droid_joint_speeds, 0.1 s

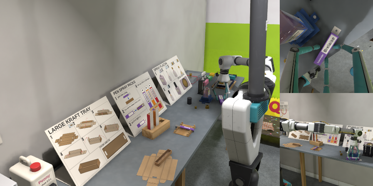R joints 104 81 -115 45 -78 79 -68, 444 -766 819, 0 0 -100, -86 -51 0, 54, tips 0 -33 199, 29 17 200, -29 17 200. Torso joints 286. Base. Camera -246 899 1621, 62 -68 -39, -76 -65 -5

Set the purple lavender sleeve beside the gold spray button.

[0.00, 0.00, 0.00, 0.00, 0.00, 0.00, 0.00, 0.71, 0.000, 0.013, -0.006, -0.028, -0.018, 0.000, 0.026, -0.021, 0.001, 0.000, 0.000, 0.000, 0.00]
